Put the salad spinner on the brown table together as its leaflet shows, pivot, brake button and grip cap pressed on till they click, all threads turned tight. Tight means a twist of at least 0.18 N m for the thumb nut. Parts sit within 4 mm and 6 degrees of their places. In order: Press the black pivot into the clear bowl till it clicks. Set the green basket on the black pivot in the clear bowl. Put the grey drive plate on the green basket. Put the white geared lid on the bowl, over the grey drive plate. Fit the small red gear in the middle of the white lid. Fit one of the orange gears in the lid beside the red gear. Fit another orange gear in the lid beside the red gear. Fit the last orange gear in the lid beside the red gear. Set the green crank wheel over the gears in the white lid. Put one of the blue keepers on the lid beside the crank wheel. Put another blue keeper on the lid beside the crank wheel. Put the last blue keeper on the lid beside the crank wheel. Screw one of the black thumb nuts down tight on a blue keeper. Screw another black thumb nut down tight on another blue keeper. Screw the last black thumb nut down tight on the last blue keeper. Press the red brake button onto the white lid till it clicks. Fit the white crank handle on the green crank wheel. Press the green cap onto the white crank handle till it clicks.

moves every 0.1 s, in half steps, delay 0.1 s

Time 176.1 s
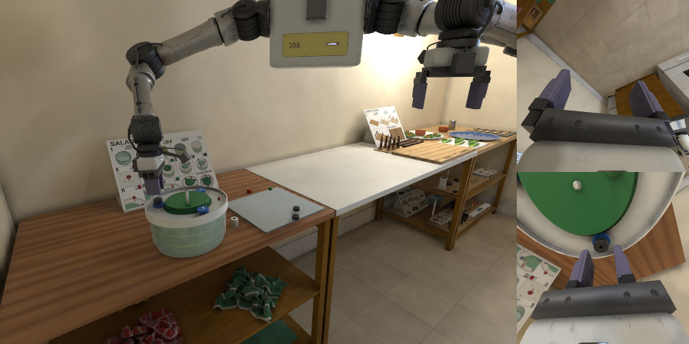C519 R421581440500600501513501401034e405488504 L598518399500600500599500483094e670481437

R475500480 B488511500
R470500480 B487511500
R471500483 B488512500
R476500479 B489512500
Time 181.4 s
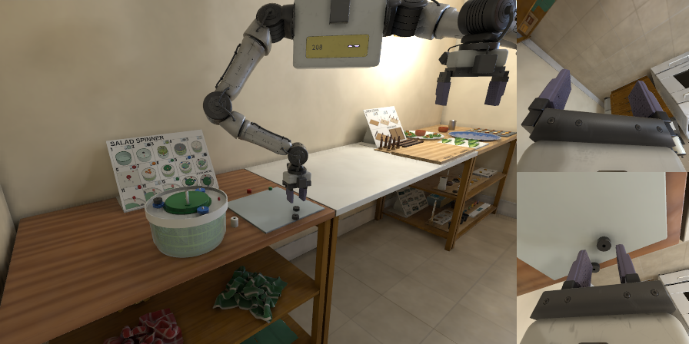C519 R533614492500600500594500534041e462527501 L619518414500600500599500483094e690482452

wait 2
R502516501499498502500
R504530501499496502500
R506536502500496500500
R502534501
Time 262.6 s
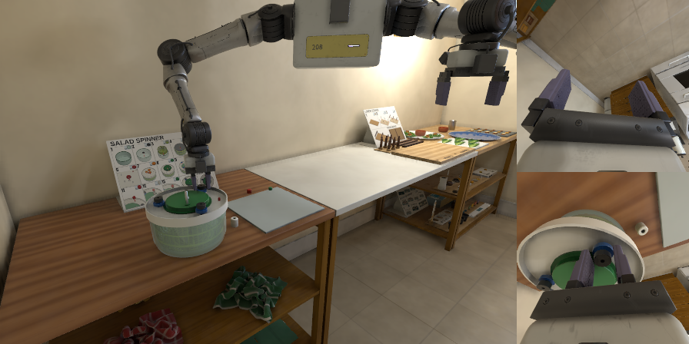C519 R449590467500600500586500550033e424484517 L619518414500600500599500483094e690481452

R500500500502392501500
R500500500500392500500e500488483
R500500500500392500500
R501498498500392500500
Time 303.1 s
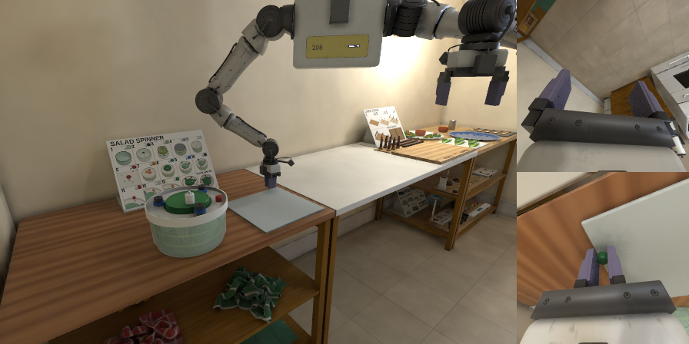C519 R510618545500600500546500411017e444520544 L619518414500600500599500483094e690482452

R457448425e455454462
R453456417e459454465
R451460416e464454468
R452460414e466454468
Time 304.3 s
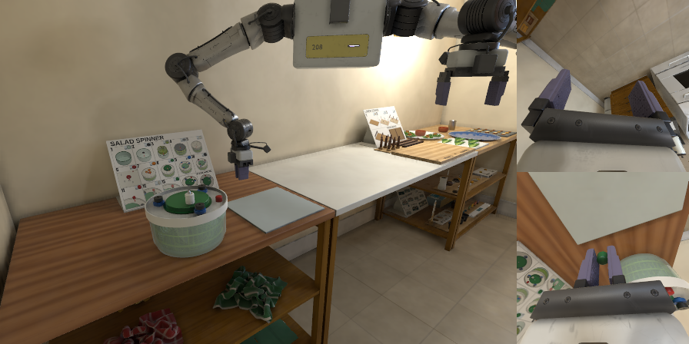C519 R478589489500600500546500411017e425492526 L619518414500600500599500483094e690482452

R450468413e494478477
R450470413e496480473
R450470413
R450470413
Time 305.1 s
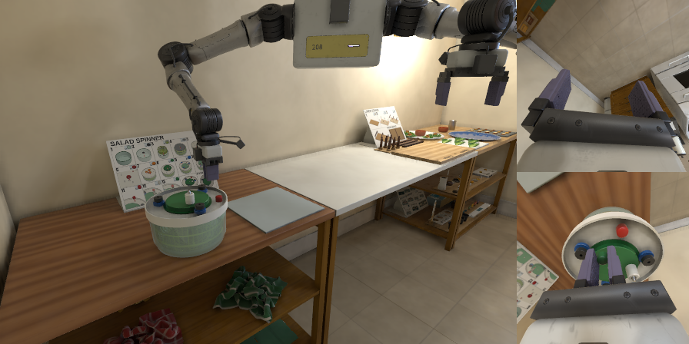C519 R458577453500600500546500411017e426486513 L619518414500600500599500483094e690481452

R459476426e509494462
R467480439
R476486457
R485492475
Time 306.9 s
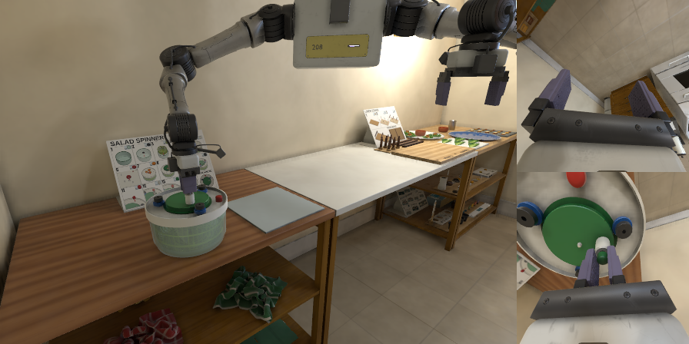C519 R447581436500600500546500411017e431491503 L619518414500600500599500483094e690481452

hold
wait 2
R502506501
R502510501
R502514501
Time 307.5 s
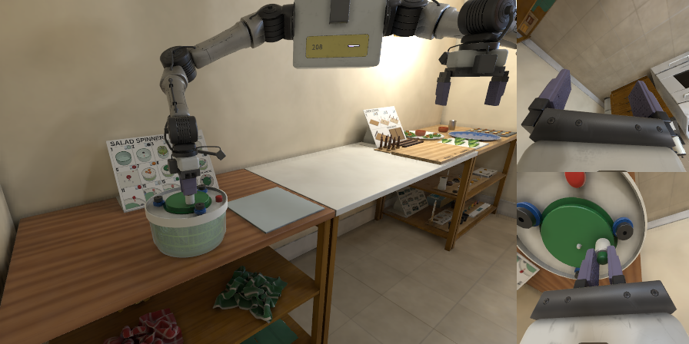C519 R447581436500600500546500411017e431491503 L618518414500600500599500483094e690481452

R502518501
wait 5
R502510501
R502504501500500500511
R502502501
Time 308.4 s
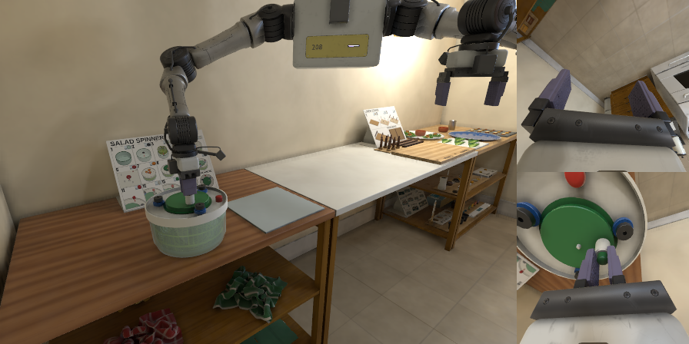C519 R447581436500600500546500411017e431491503 L618519414500600500599500483094e690481452

hold
hold
hold
hold
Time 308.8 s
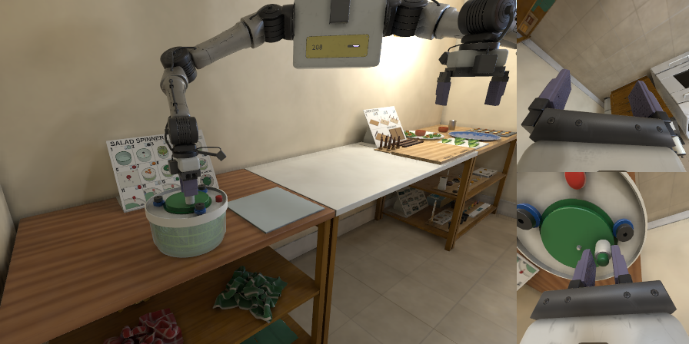C519 R448581436500600500546500411028e431491503 L619518414500600500599500483094e690481452

hold
hold
R500474500
R501448503500500500540
R509426516500500500540e474456524
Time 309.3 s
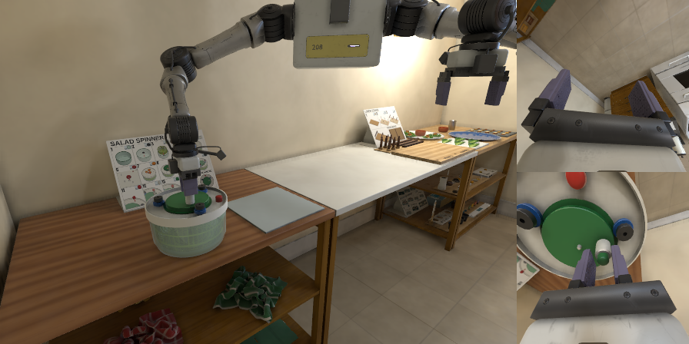C519 R448578436500600500546500411028e429489505 L619518414500600500599500483094e691481452

R521418533500500500540
R533420551500500500540
R541432564501500498540
R540444561501500498540
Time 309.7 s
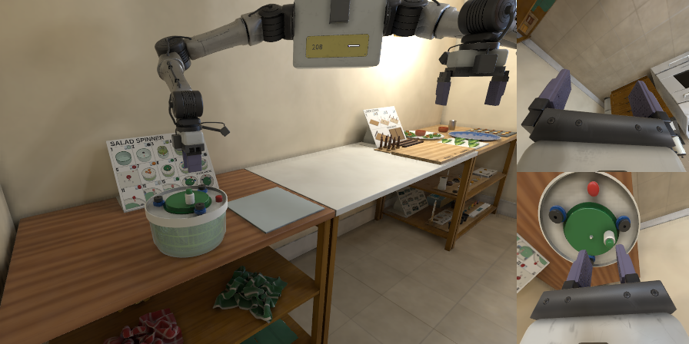C519 R453561445500600500546500411049e423479514 L619518414500600500599500483094e690481452

R533454551500500500540
R524468536
R516482523
R508492510
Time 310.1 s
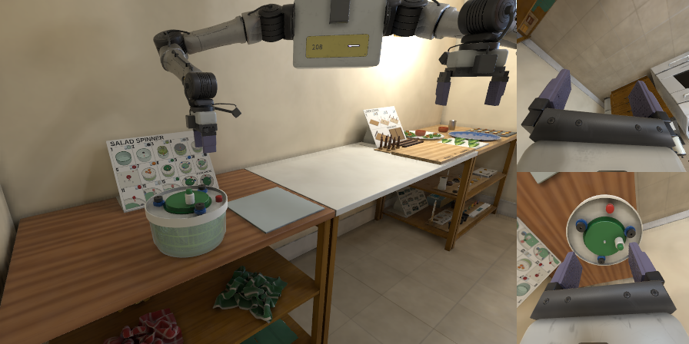C519 R459552454500600499546499411085e421475520 L619518414500600500599500483094e690481452

R502498504
hold
hold
hold
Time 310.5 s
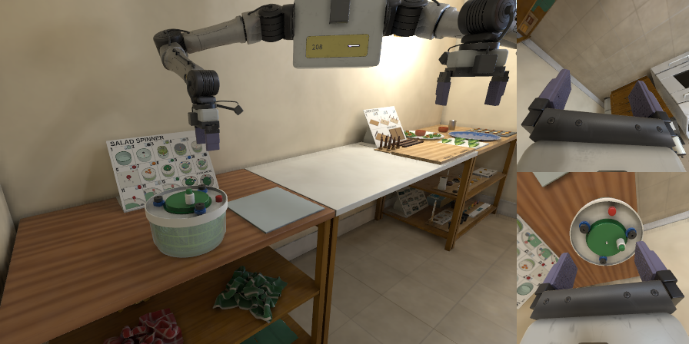C519 R460551455500600500546500411094e421475520 L619518414500600500599500483094e690481452

hold
hold
hold
hold
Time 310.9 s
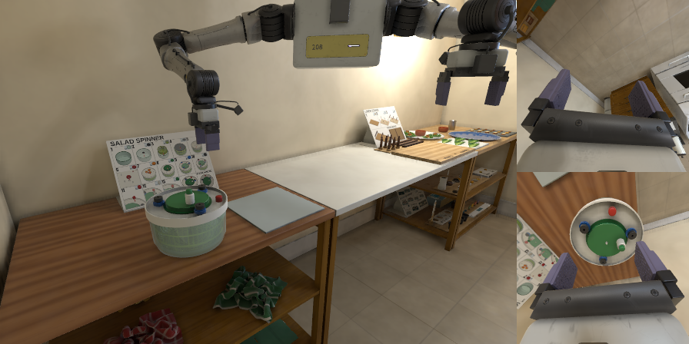C519 R460551455500600500546500411094e421475520 L619518414500600500599500483094e690481452

hold
hold
hold
hold
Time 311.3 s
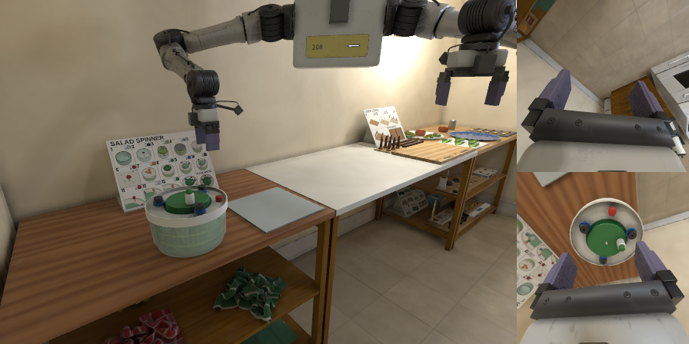C519 R460551455500600500546500411094e421475520 L619518414500600500599500483094e690481452

done
